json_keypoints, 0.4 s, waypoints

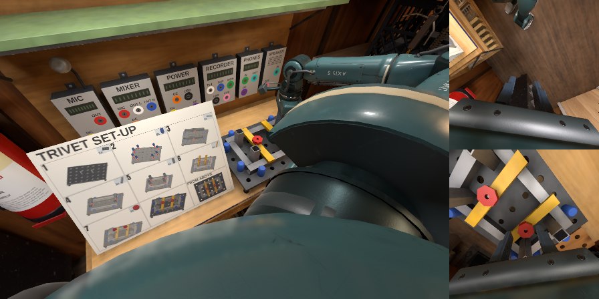R 256 -566 128, 0 0 -100, 61 -79 0, 49. L 272 309 217, 1 -1 -100, -45 89 -1, 36. Base. Head -49 48. Camera 81 -59 551, 44 -50 -74, -75 -66 0
{"right": {"points": [256.6, -566.7, 247.7, 235.4, -539.0, 127.9, 277.5, -593.2, 127.6]}, "left": {"points": [270.2, 309.9, 337.4, 259.0, 333.9, 217.1, 284.0, 284.0, 217.8]}, "base": [0.0, 0.0, 0.000], "head": [-0.850, 0.840]}

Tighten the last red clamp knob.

{"right": {"points": [255.5, -570.4, 246.4, 233.0, -543.8, 126.6, 277.6, -595.9, 126.3]}, "left": {"points": [269.9, 310.2, 337.5, 258.7, 334.2, 217.2, 283.7, 284.3, 217.9]}}
